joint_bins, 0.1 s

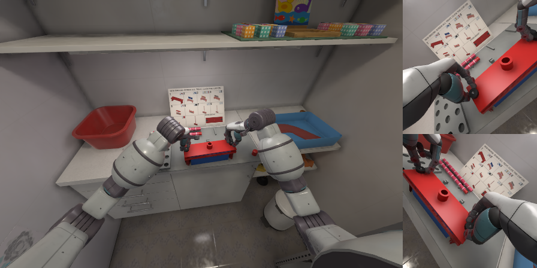R joints 26 27 -6 112 39 -89 -5, 636 -262 992, -1 0 -100, 91 42 -1, 19, tips 21 37 153, 30 77 155, 6 75 154. L joints 44 23 -45 114 20 -92 41, 631 9 995, 0 1 -100, -98 17 0, 0, tips 6 -49 153, 39 -73 155, 9 -55 90. Torso joints 565. Base. Head -8 42. Camera 116 -11 1552, 74 -10 -67, -14 -99 0

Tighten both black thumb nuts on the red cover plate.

128 128 128 128 128 128 128 9 128 128 128 128 128 128 128 128 128 128 128 128 128 128 128 128 8 129 130 129 127 126 129 128 128 128 128 128 128 128 128 128
